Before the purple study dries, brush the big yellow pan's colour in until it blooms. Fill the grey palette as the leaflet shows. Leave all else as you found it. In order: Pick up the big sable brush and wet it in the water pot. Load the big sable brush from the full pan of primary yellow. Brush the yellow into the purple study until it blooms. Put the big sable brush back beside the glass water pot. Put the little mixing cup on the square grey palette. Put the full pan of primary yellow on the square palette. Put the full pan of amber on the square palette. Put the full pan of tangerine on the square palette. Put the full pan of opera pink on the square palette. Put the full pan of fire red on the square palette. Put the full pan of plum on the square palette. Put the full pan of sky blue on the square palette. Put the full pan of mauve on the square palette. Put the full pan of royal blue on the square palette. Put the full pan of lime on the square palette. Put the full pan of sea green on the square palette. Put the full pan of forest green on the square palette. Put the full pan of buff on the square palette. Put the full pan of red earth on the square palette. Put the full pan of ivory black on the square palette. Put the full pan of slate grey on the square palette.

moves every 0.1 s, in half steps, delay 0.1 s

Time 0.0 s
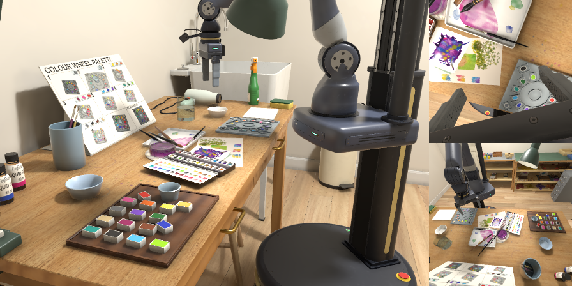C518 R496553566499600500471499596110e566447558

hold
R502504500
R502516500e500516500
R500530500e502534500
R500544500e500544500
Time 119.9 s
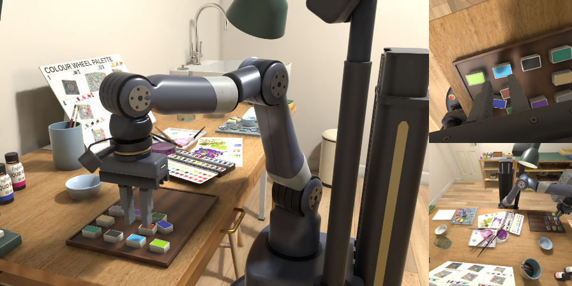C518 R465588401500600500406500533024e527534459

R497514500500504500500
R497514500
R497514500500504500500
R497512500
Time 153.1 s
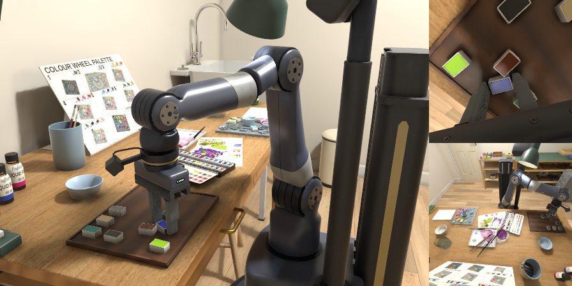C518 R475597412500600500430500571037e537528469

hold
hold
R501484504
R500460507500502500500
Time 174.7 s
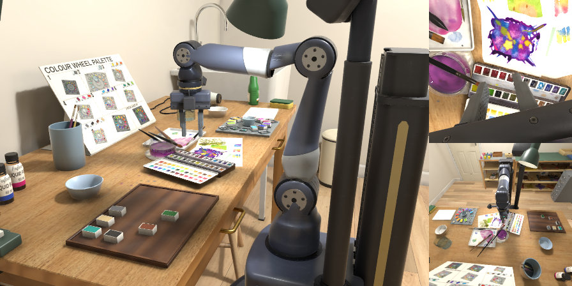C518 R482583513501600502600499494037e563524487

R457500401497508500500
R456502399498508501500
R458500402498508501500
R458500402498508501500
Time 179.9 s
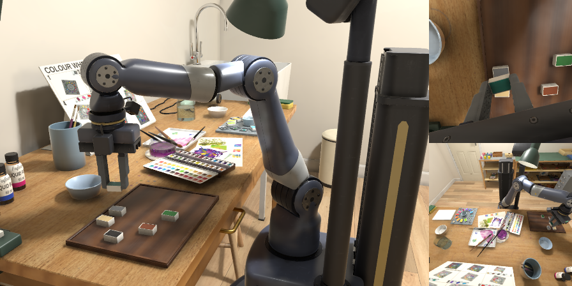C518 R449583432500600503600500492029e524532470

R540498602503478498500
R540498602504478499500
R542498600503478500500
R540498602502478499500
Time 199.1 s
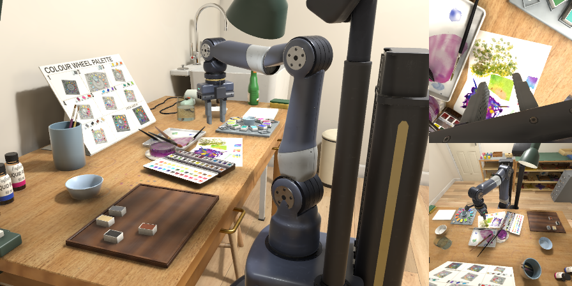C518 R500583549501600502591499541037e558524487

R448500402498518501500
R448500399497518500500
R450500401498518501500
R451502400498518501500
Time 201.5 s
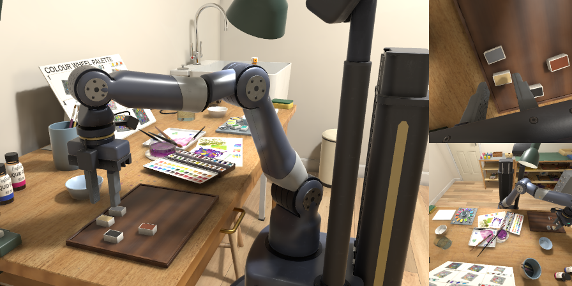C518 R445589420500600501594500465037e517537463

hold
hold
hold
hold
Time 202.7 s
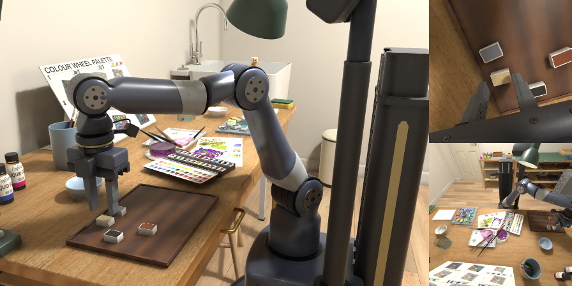C518 R444591419500600500592500462037e517537463

R500524500
R501526502
R501520502
R501512502
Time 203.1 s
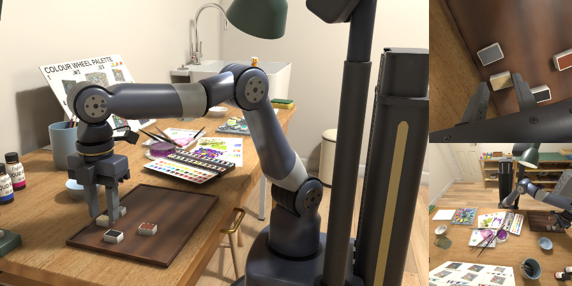C518 R444596419500600500592500462037e516538463

hold
hold
hold
R503498500500500500483
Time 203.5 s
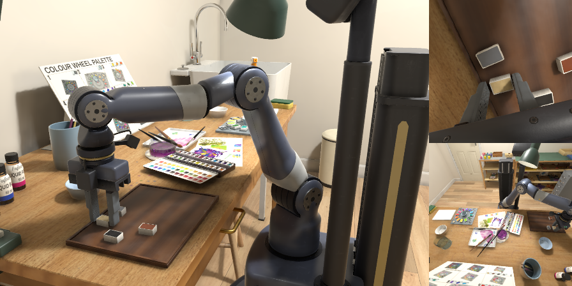C518 R444597419500600500592500462037e516537463

hold
hold
hold
R501484504
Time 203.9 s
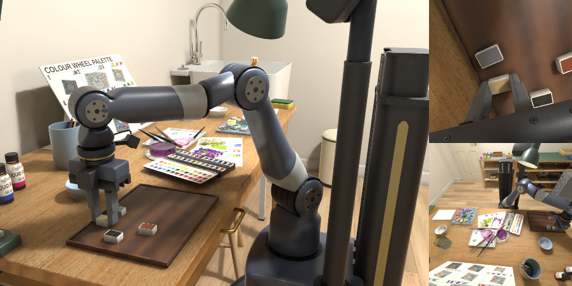C518 R444597419500600500592500462029e517537463

R503458508500496500500
R512442528502490499500
R525442560503486498500
R535454588503486498500
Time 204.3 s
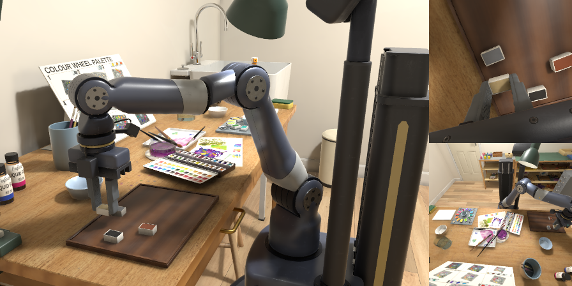C518 R445590421500600501594500465029e518536464

R540472599502488499500
R542484600502490499500
R543492602502490499500
R541496603503490498500
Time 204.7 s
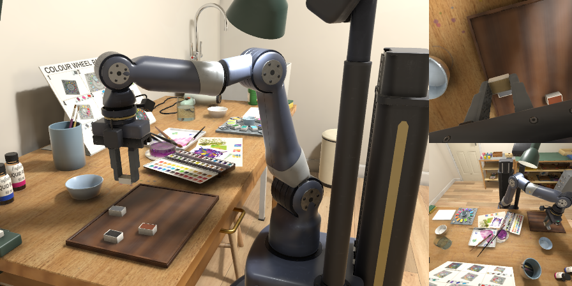C518 R453583441501600502597500474029e529529475

R541498603503490498500
R542498605503490498500
R541498603502488499500
R541498603502488499500
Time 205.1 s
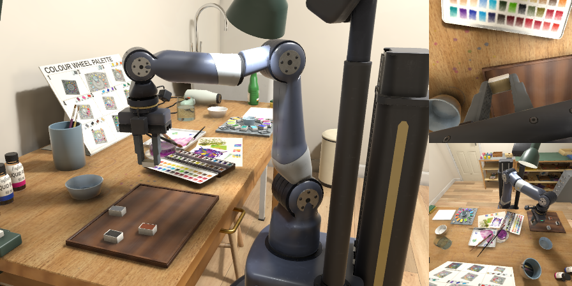C518 R462583464502600504598499482029e542525484

R541498603503490498500
R541498603503490498500
R541500603503488498500
R542500605503488498500
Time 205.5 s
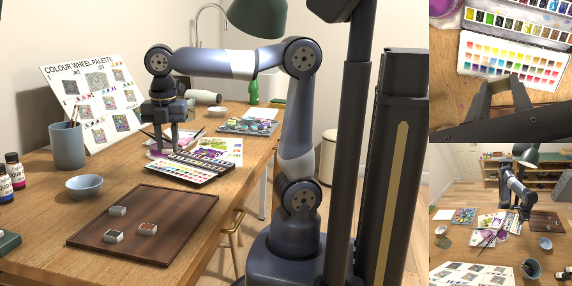C518 R470583486502600505599498490029e553524488

R541498603502488499500
R541498603503490500500
R541498603504490499500
R539498604503488498500
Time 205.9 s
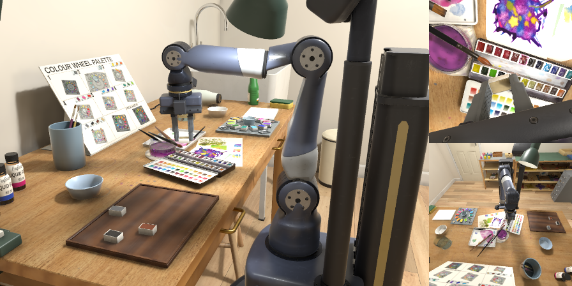C518 R479583509503600506600498499029e560524488

R539500604503488498500
R539500604503490498500
R539500604503490498500
R539498604504488499500
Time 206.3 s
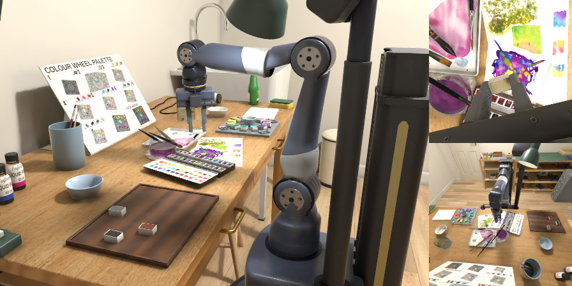C518 R488583531503600508600496507029e561524487

R539498604504488499500
R539498607503488498500
R538500606502488499500
R538500606503490500500
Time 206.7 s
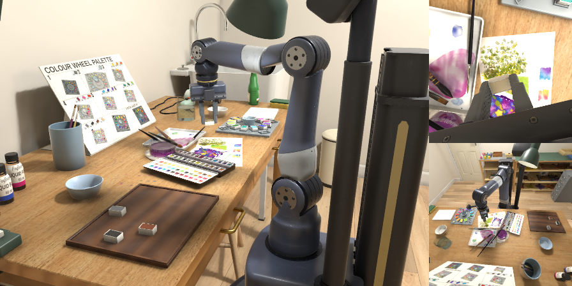C518 R497583554503599510599495516029e556524490

R539500607504490499500
R539500607503488498500
R539500607503488498500
R539500604503490498500
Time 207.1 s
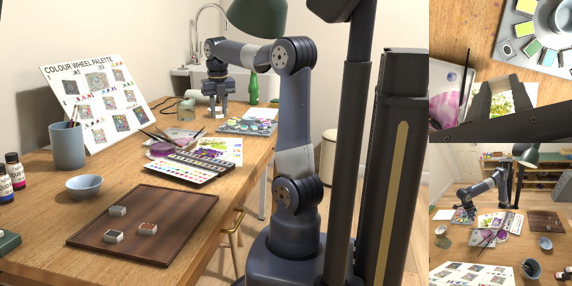C518 R505583576503599512597494524029e550525499

R539500604504490499500
R539504604504490499500
R538508603503492498500
R536516599502490499500
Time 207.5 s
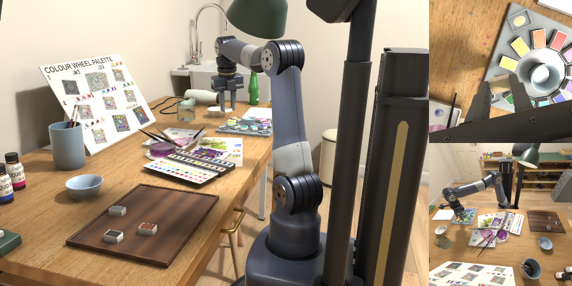C518 R514583599503599514595493532029e546528513

R533524589502488499500
R525530566504488499500
R514532541504490499500
R505526518502492499500
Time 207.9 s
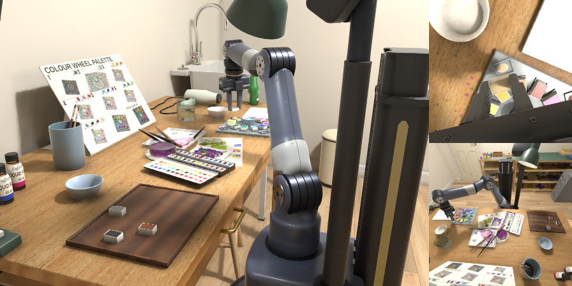C518 R521588617503599515592492539029e544534528

R501512504502496499500
hold
hold
hold
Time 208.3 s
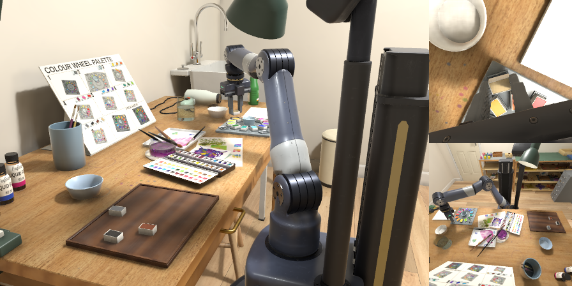C518 R522591620503599516590491542029e544534529

hold
hold
R500498497
hold
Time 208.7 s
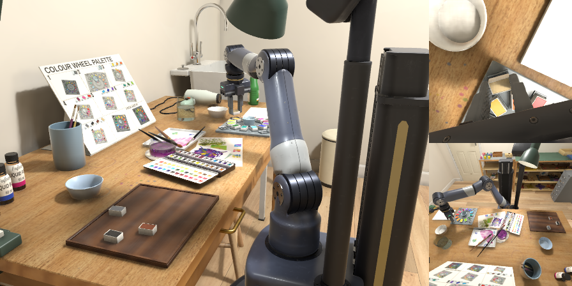C518 R522591620503599516590491542029e544534529

hold
hold
R500508500
R500518500497500500500
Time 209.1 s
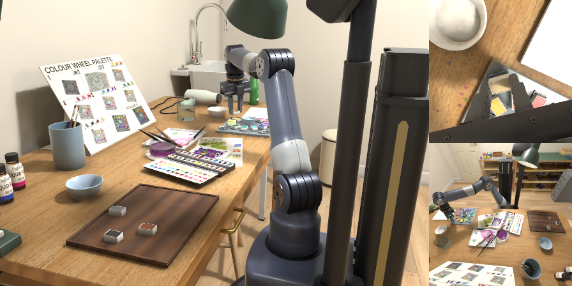C518 R522591620503599516590491542029e544534529

R502518499
R502512499
R499504496
R497502492498500501500
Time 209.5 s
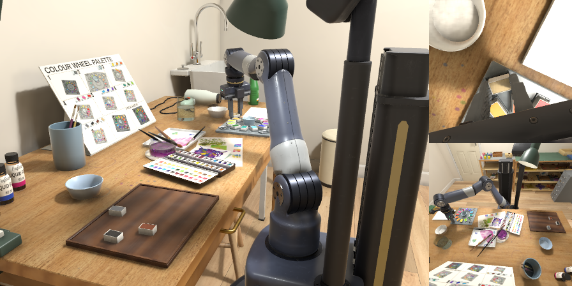C518 R522595620503599515590491542029e544535530

R498502494490500502500
R499502498481500504500
R501506502480500502500
R501508502485500503500
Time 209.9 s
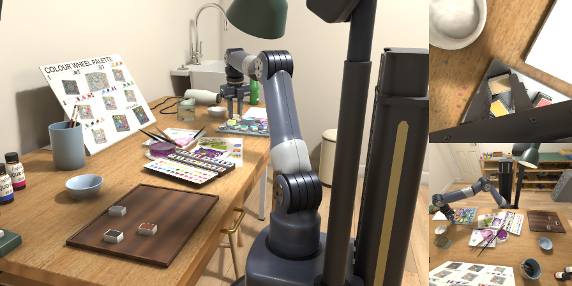C518 R521595619501600508590495543029e544536533

R501506502491500501500
hold
R500500497500500500500
R500500497
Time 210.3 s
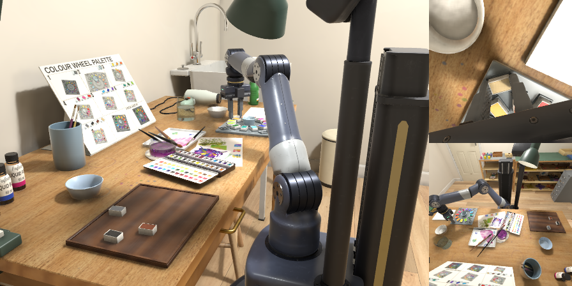C518 R522596620501600500590499543029e543539538

hold
R502500499500500500510
R502500499500500500508
hold
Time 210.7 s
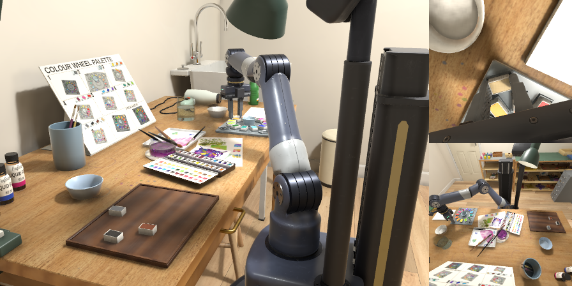C518 R522596619500600501590499543029e543539537

hold
R499494498
R497472495500504500500
R493450483500506500500
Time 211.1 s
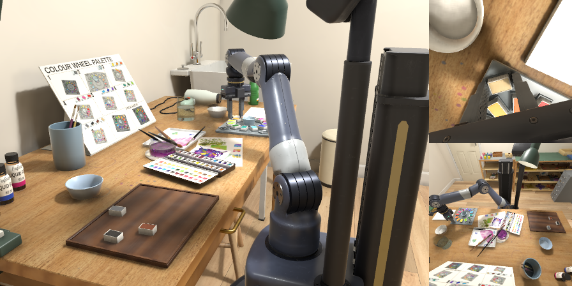C518 R522596619500600501590499543037e543539537

R482444454500510500500
R470450423500512500500
R462466402500512500500
R460480398500510500500
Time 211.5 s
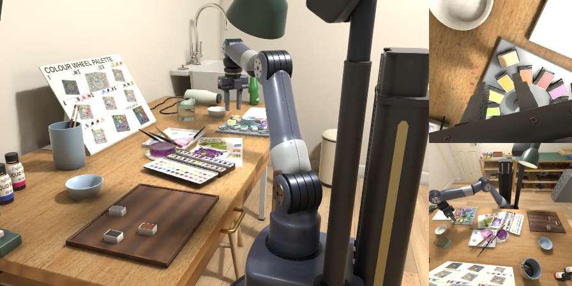C518 R518586610500600501593499537037e543535529

R459490397500508500500
R459496397500508500500
R458498395498508501500
R460498398498508501500
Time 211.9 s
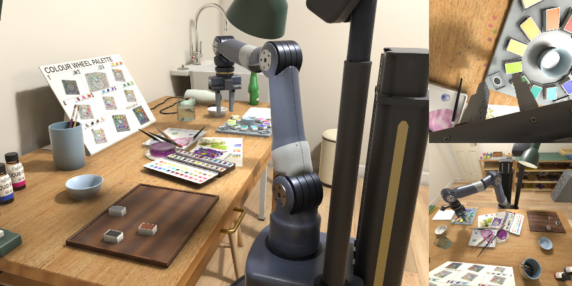C518 R509583587501600501595499530037e546527511

R459498397500510500500
R459498397500510500500
R460500398497510500500
R459500397497510500500
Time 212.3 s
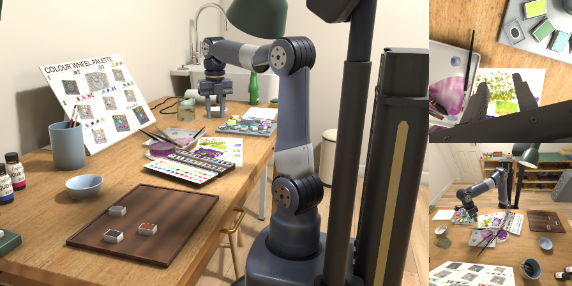C518 R500583565500600502597499523037e551524497

R459498397498510501500
R459498397498510501500
R463498399498508501500
R465498398500508500500
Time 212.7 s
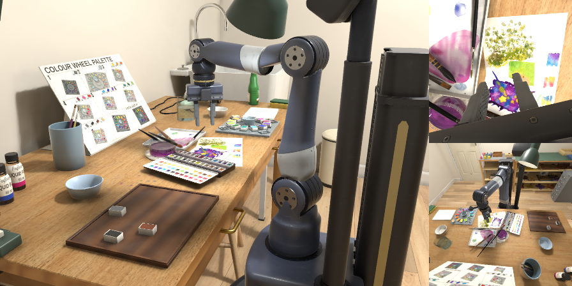C518 R491583542501600501599499516037e557524489

R465500398500510500500
R465500395498510501500
R468500393498510501500
R469498394498510501500
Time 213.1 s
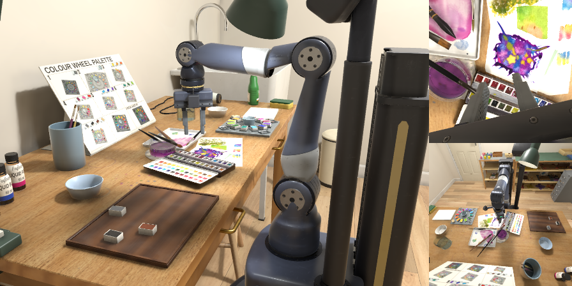C518 R484583519500600501600499509037e562524487

R471498393497510500500
R474498394497510500500
R474498391498510501500
R477500391498510501500
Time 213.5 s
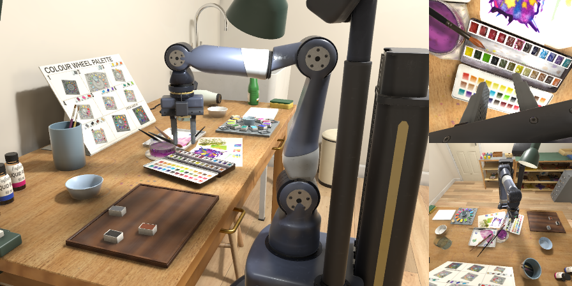C518 R478583496501600501600499501037e562524488

R480500392498508501500
R480500392498508501500
R482498391498510501500
R484498391499510498500
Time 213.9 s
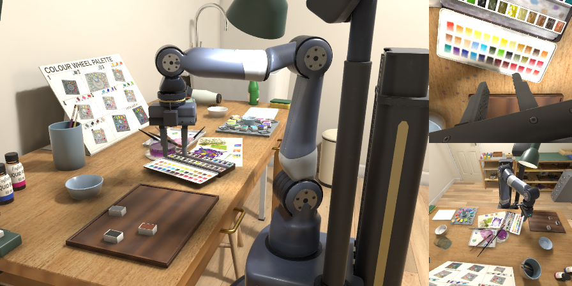C518 R474583472500600501600500494037e557524488

R484500391499510498500
R483500389498510501500
R483500389498508501500
R483502389498508501500
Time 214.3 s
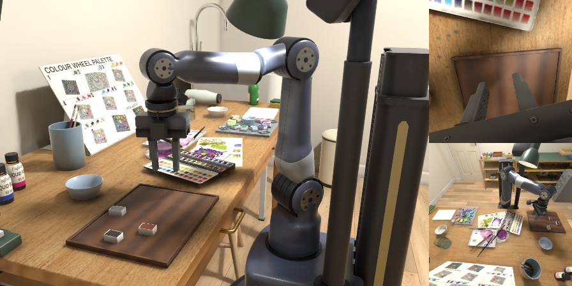C518 R471583448500600501599500487037e547524484

R483506389498508501500
R485510393498508501500
R487518402498508501500
R488526418497510500500
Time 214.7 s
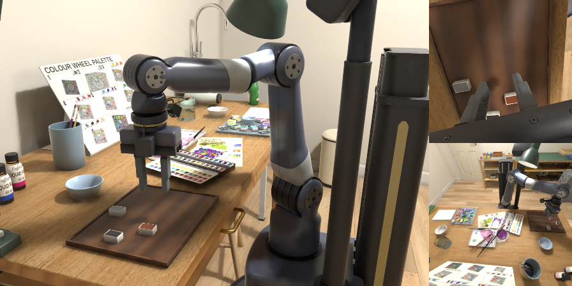C518 R469584424500600501598500481037e537527473

R491530443497510500500
R495530469498508501500
R498518490
R499506498500502500500
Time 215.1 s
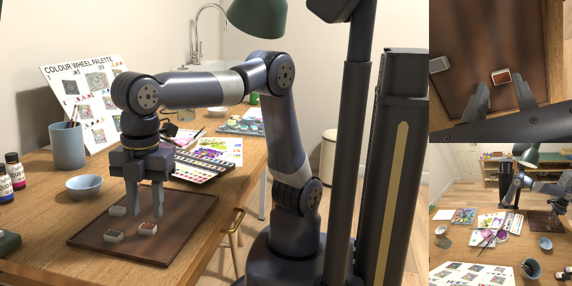C518 R467590410500600500597500474037e531531466

hold
R501498502
hold
hold
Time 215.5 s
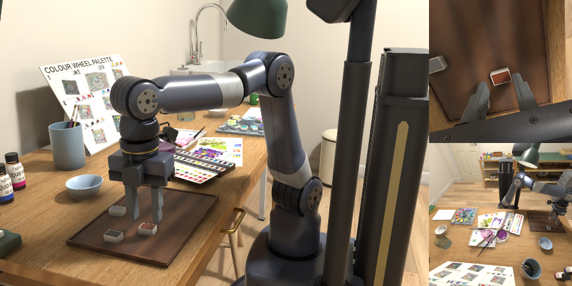C518 R467591410500600500596500473037e531531465

hold
R501498504
hold
hold
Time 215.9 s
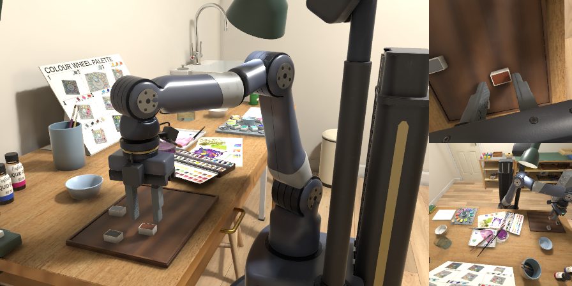C518 R467591410500600500596500473037e531531465

hold
R502512499
R502526499
R500528500
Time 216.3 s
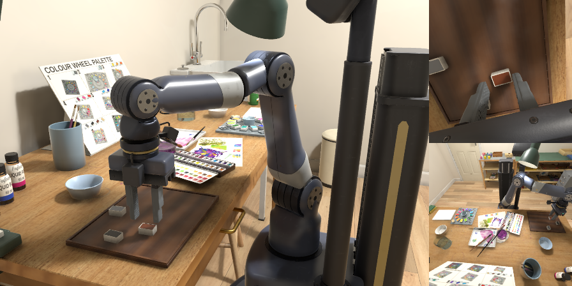C518 R467592410500600500596500473037e531531465

R501522502
R501512502
hold
hold
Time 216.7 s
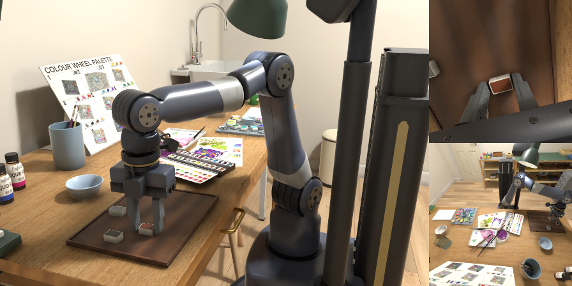C518 R467597410500600500596500473037e531531465

hold
R501500502500500500483
hold
hold
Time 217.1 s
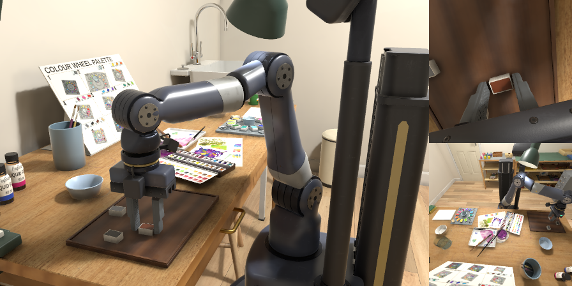C518 R467597410500600500596500473036e531531465

hold
hold
hold
R501484504500502500500
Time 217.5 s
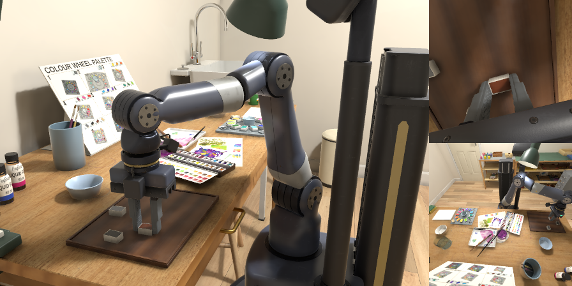C518 R467597410500600500596500473029e531531465

R501458509500506500500
R504442529500510500500
R508444563503512500500
R513456591503514500500
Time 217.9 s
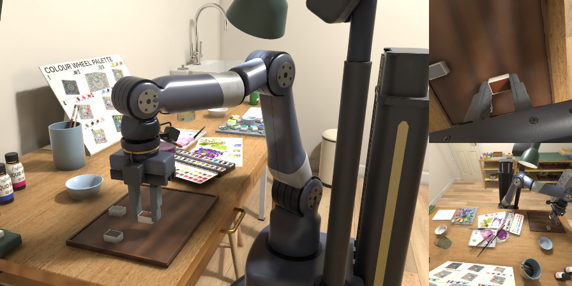C518 R467590413500600500595500469029e532530467

R513470606502512499500
R513484608503510498500
R514492610504510499500
R514496610503508500500
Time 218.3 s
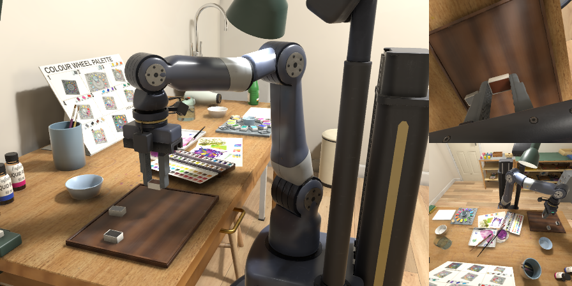C518 R469583434501600502592500461029e541526478

R514498610503508500500
R514498610503510500500
R513498608504512499500
R514500610504512499500
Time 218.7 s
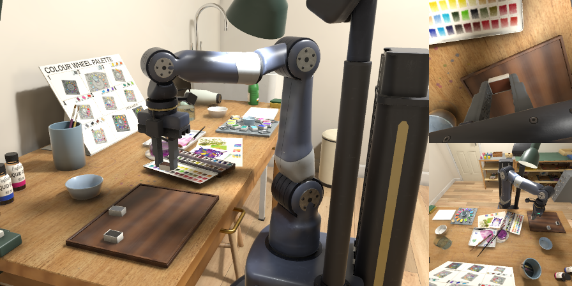C518 R472583458500600503589501454029e551524486

R513500608502510499500
R514498610503510500500
R516500609504510499500
R517500608504510499500
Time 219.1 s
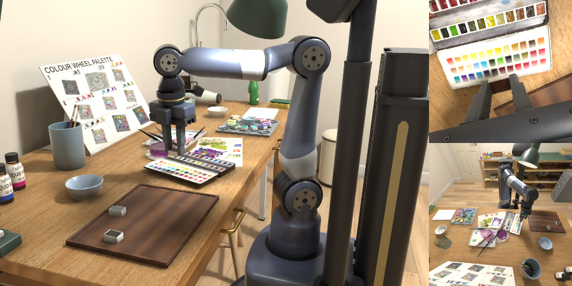C518 R475583482501600504585501447029e558524489

R523500609503512500500
R527498608503512500500
R532500607504510499500
R537500604504510499500
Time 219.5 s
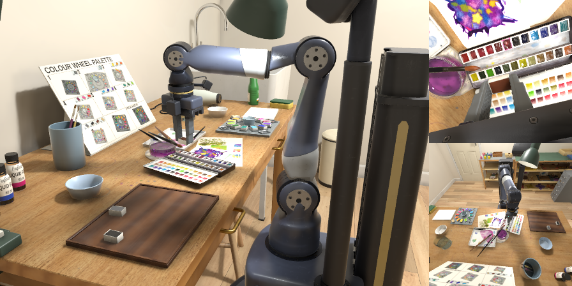C518 R479583505502600506580502440029e562524488

R542498600504512499500
R549498600504512499500
R552500598503512498500
R557500594502510499500
